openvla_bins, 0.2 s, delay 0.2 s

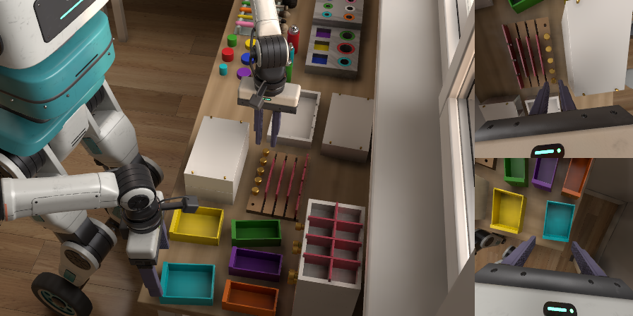R -153 214 1155, 6 64 76, -4 76 -64, 94. L 68 -44 1379, 0 65 76, -97 -17 14, 24. Base. Camera 1090, 0 -65 -76

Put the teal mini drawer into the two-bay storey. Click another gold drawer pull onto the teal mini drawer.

128 128 128 128 128 128 187 128 128 128 128 128 128 47 128 128 128
